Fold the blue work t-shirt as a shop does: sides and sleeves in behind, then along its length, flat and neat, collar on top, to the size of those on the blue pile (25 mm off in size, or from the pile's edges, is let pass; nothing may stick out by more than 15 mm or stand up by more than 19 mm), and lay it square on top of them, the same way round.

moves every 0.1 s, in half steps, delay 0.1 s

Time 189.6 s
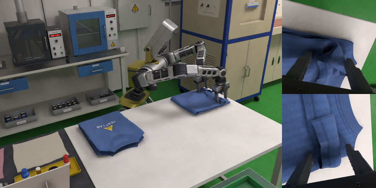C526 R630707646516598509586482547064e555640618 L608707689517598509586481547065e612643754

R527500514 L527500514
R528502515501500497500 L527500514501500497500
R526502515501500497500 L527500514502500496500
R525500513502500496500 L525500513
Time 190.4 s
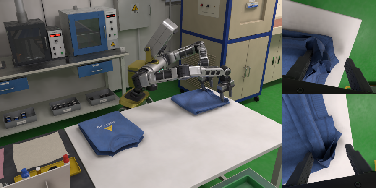C526 R641707652520597512586477547064e561646627 L619707695521597511586477546065e612645760

R522500512 L523500511502500496500
R521498511502500496500 L521498511
R518494510502500496500 L518494510502500496500
R517488508501500494500 L517488508501500494500
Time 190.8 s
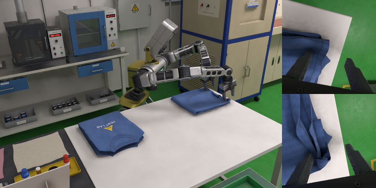C526 R646707655522597513585474546064e564650633 L624707698523597512585474546065e612644763

R513484506 L513482506501500494500
R509482504502500496500 L508480505502500496500
R504482502 L503480501
R500480500 L500482500
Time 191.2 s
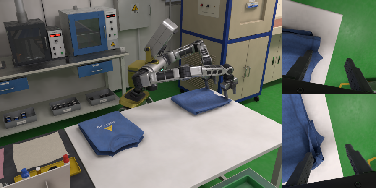C526 R649704656525596514584471546064e564650635 L626703699526596514584471545065e611643763

R500482500 L500484500
R500482500 L500484500
R500484500 L499484498
R499484498 L499484498
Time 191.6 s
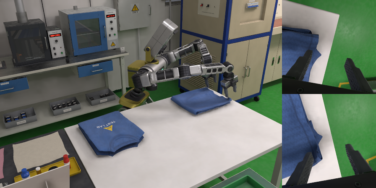C526 R649700656525596514584471546064e564648635 L626700699526596514584470545065e611642763

R499486498 L497486499
R496486498 L497486499
R497486499 L496486498
R497486499 L496486498
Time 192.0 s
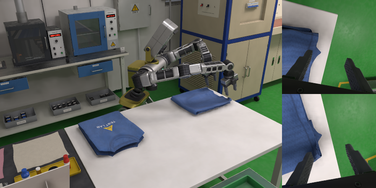C526 R648696656525596514584471546064e563647635 L626696699526596514584470545065e610640763

hold
R499496498
hold
hold
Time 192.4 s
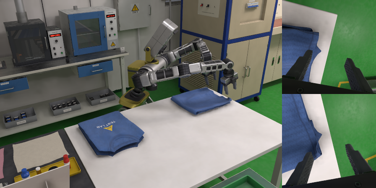C526 R648695656525596514584471546064e563646635 L625695698526596514584470545065e610640763

R483500492498504504536 L500500496499506506536
R464502484496508509500 L499500491496510509500
R456500478496510512500 L498500489496512512500
R456500478496512512500 L495500489496514512500
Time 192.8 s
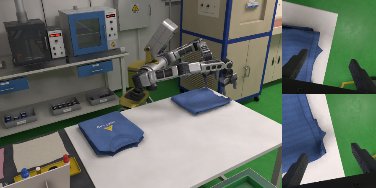C526 R644695654523597512586474544099e561643632 L625695698523597512587474543098e610640763

R454500479496512512500 L495502489496516512500
R452502480494512513500 L496500486496516512500
R450502479495512515500 L496500486495516515500
R448502481496514517500 L497502483495518515500
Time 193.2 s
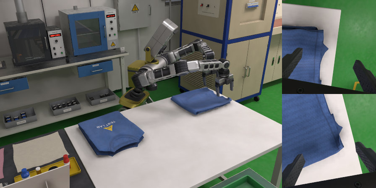C526 R635695649515599507591483537100e557638625 L624695695515599507593483533101e611642763

R448500481494514518500 L497502483496520517500
R446502482493516516500 L496502482496520517500
R447502483494518513500 L494502483497524514500
R448502485496522509500 L493502478496528509500
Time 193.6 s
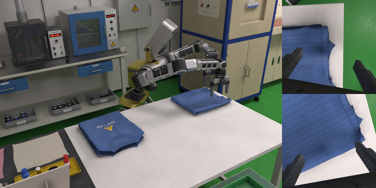C526 R623695645504600502596495527100e553633621 L624695691504600502598496520101e612644762

R449502489499524506500e467470478 L494502475498530504500
R447502491501526502500e464468476 L494504475500532500500
R445502494501528502500 L492504476500534500500e501496478
R445504494501530502500 L493502474500536500500
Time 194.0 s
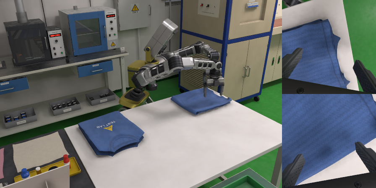C526 R612696642500600500600500510100e546627616 L622696686500600500600500498101e613646758

R447504498500530500500 L493502474500536500500
R448504499500528500500 L493506474500536500500
R449504506500528500500 L493506474500536500500
R451506505501530502500 L495506473500534500500
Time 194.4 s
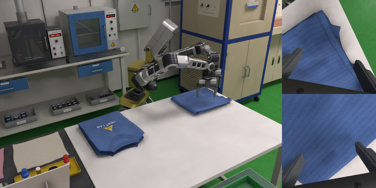C526 R601697641500600500599500488100e538622611 L621697681500600501596500471101e613646752

R455506504501528502500 L493506474500534500500
R460506504500528500500 L494506475499534498500
R463506504500526500500 L496506479499532498500
R465506505500524500500 L495506480498530501500
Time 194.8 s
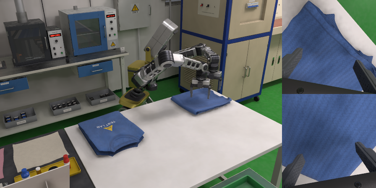C526 R590698642501600500593499464100e530617609 L620698675501600500583500445101e614647746

R467506504501524502500 L495508480498530501500
R468506506501522502500 L493508478500528500500
R471508506500520500500 L495508480500526500500
R473510505500520500500 L497510483500524500500
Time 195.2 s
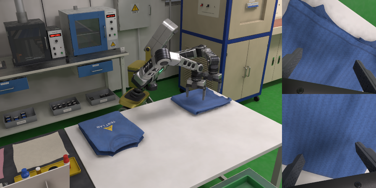C526 R584699643500600500587500450100e527614609 L619699671500600500571500430101e614648743

R477510505500520500500 L496512486500522500500
R482512504500518500500 L497512488500522500500
R488514503500516500500 L498512489500520500500
R490516504500514500500 L499516494500518500500
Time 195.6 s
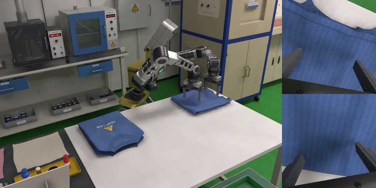C526 R579702644500600500579500438100e525612610 L618702667500600500558500419101e614650740

R494522501500510500500 L498522497500514500500
R497526499501508502500 L500526500500510500500
R500518500 L500518500
hold
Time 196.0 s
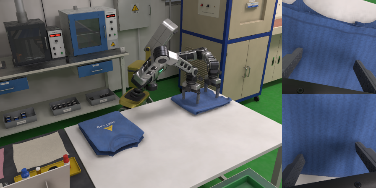C526 R577706644500600500573500432100e526612611 L618706667500600500549500413101e614652739

hold
hold
hold
R500504500 L500502500
R500508500 L500506500
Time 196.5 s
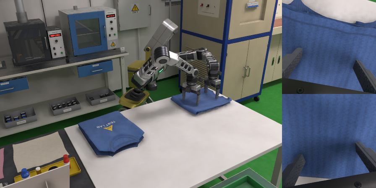C526 R577707644500600501573501431100e527613611 L618707667500600500549500413101e614653739

R500510500 L500508500
R499508498 L500508500
R499508498 L500506500
R500510500 L500504500
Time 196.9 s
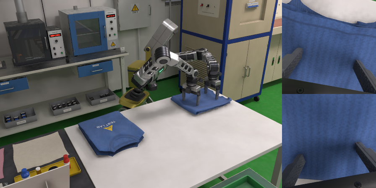C526 R577709644500600500573501432100e528613611 L618708667500600500549500413101e614653739

R501510502 L500504500
R500510500 L500504500
R500508500 L500504500
R500508500 L500504500
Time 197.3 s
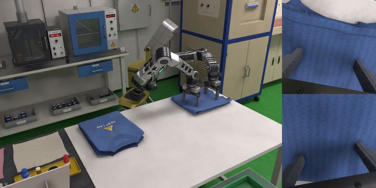C526 R577711644500600501573501431100e529614611 L618709667500600500549500413101e614654739

R500510500 L500506500
R500510500
L502504499
L502506499
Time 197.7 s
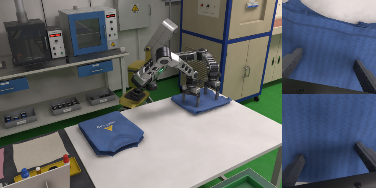C526 R577711644500600500573500432100e529614611 L618710667500600500549500413101e614654739

R500510500
L500504500
L500504500
hold
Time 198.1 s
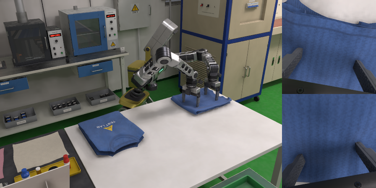C526 R577711644500600500573500432100e529614611 L618711667500600500549500413101e614655739

hold
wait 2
L502506499
hold
R500508500 L500506500
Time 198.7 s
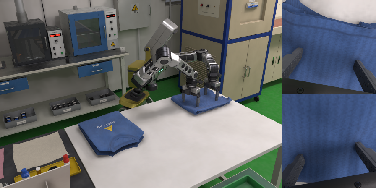C526 R577711644500600500573500432100e529614611 L618711666500600500549500413101e614655739

hold
L502506499
R498510497500498500500 L499506498
R495510489498494501500 L495508496500496500500
R495508480499492503500 L491506494500494500500
R494510475499492503500 L489506490500492500500
